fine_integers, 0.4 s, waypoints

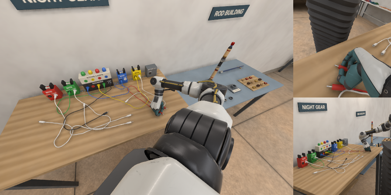R 204 -437 -4, -39 -1 -92, -5 100 0, 1, tips 18 35 106, 19 56 108, 6 44 66, -9 40 59, -21 40 53. Base. Head -51 49. Camera 48 -67 627, 40 -51 -76, -78 -62 1
20426,-43687,-402,640,-27413,83,58,1766,3455,10580,1856,5637,10764,598,4389,6637,-934,3969,5908,-2100,3955,5343,0,0,0,-8975,8487

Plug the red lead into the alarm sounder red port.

22118,-41659,3047,385,-27155,45,0,1842,3866,10378,1964,5210,10542,601,4491,6293,-1035,4073,5737,-2097,4051,5174,7,1,-1,-8973,8488
